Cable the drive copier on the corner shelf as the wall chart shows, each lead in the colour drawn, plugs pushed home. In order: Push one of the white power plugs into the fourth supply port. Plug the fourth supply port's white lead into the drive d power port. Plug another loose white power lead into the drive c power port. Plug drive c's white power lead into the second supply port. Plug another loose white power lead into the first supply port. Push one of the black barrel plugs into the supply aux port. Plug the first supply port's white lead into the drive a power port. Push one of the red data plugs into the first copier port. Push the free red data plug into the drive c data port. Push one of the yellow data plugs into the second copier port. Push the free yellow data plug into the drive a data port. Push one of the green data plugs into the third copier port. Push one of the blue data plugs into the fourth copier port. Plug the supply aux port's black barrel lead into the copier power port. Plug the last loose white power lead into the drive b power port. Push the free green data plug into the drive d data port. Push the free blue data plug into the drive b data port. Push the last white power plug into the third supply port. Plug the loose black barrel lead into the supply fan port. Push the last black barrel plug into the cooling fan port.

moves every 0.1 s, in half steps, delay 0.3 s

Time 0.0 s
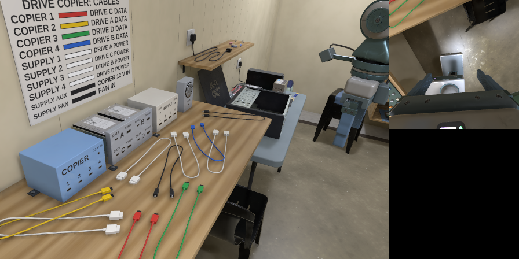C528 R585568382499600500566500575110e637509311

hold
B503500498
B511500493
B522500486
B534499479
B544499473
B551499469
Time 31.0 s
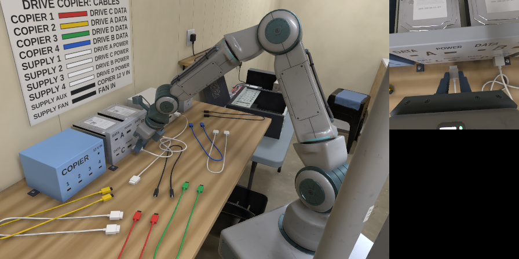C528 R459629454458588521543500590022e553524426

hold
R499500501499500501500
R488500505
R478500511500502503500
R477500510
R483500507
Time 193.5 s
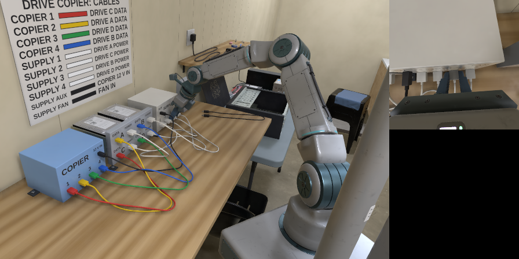C528 R483629520458588522543498590022e572543458

R501500499500500500510
R501500499500500500508
R501498499
hold
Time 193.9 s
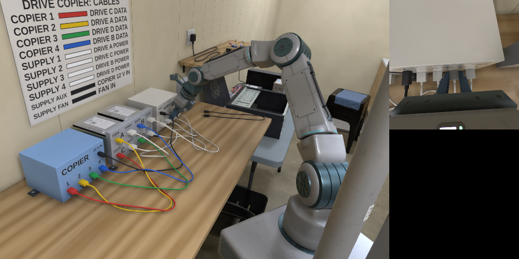C528 R483629520458588523543497590025e573542458

R504488496500498500500
R513468491499496499500
R533458498499492499500
R552462513500486500500
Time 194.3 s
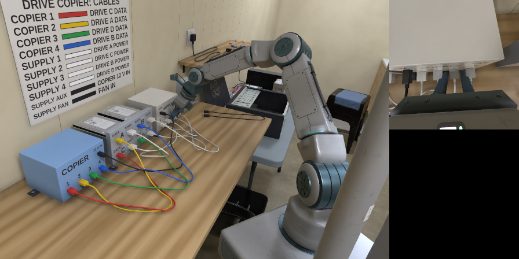C528 R484629520458588522543497590030e573542457

R565476534499480501500
R573490550497476500500
R577498557497474500500
R577500560497474500500
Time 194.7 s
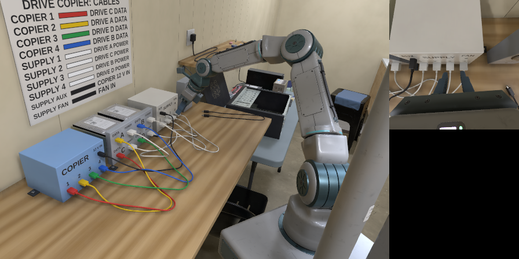C528 R494620522456588518533498594030e583541457

R576502556497474500500
R569506551497474500500e536560535
R557514543499478501500e525556531
R543524534499484501500
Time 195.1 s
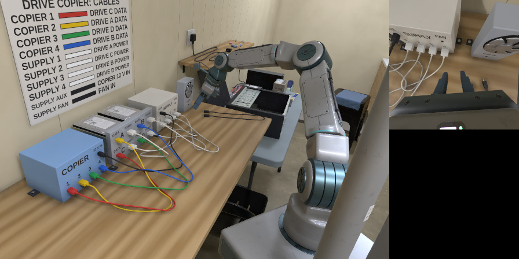C528 R509620534454588509517499599030e592548463

R526524520500490500500
hold
R503502500
hold
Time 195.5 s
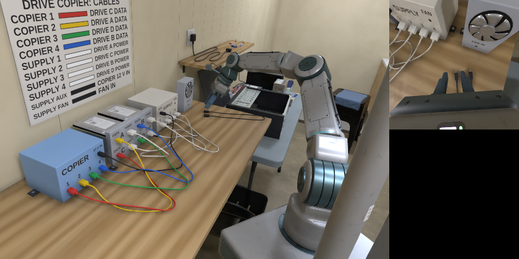C528 R521624542453588500501501600030e598561470

R500500500
R499510501500502500491
R497526500500504500500
R497538500
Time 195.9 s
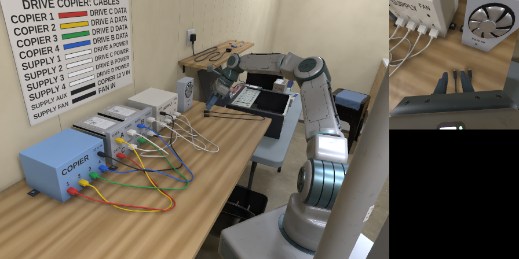C528 R521624542453588500501500600030e598561470

R497540500500502500500
R497536500
R499530499
R499520499
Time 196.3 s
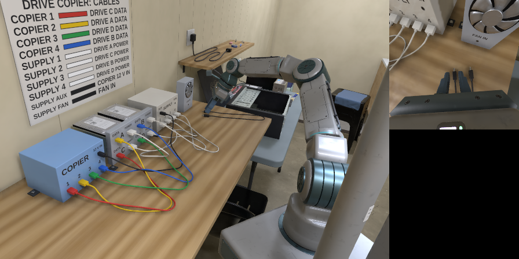C528 R520632543453588501503500600021e599563471

R500510500
hold
hold
R503508500
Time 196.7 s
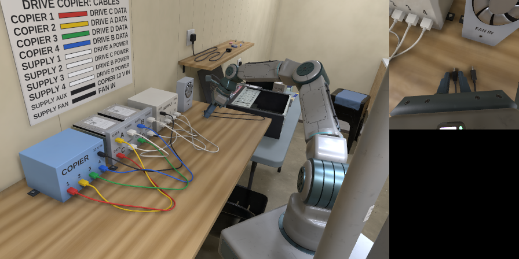C528 R520635542453588502503500600021e599564472

hold
R506508500
hold
hold
R503508500500500497479
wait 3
R504492502499502499500
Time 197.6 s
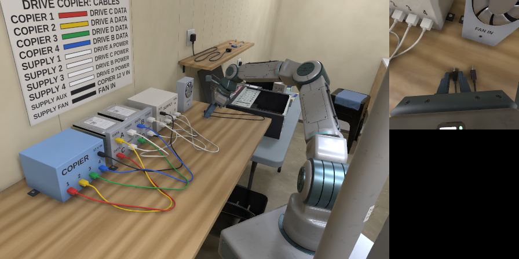C528 R520635542452588502503500600019e599564472

R504466504499506499500
R492438497500512500500
R474424480501520501500
R454434463501526501500
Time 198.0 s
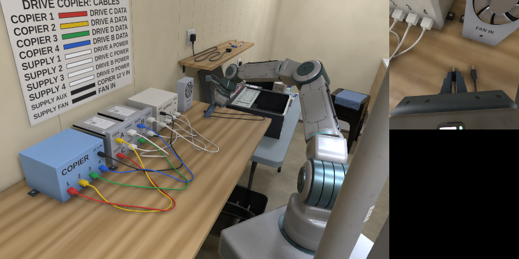C528 R521635542453588501504500600010e599564472

R437454449500530500500e474436462
R424472442500530500500
R421480444500530500500
R429488459500528500500
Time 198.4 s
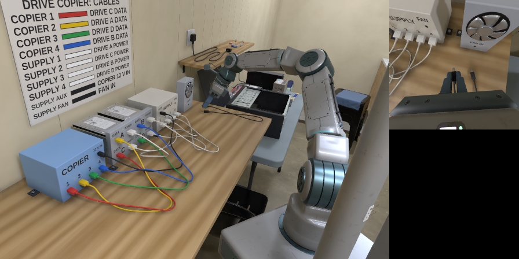C528 R514620537454588510521500598010e595549464

R438496478501520501500
R455500492501510501500
R480502499
R496500501
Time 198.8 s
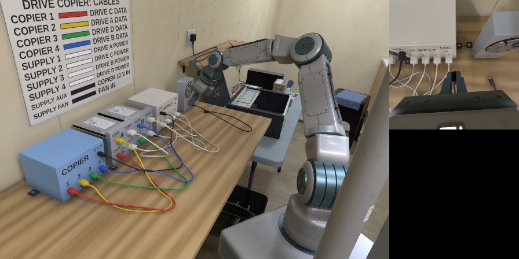C528 R498616527457588519541500591010e584540457

hold
hold
hold
R493500504499500499500
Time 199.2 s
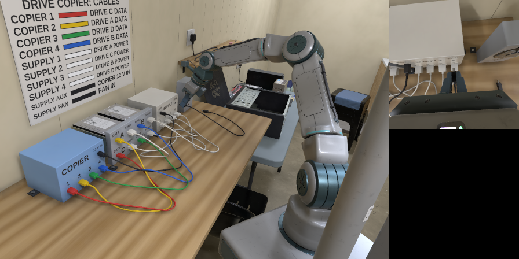C528 R494616526457588521543500590010e581540457

R484502509497502497500
R480502510497502497500
R483500507
R488498508
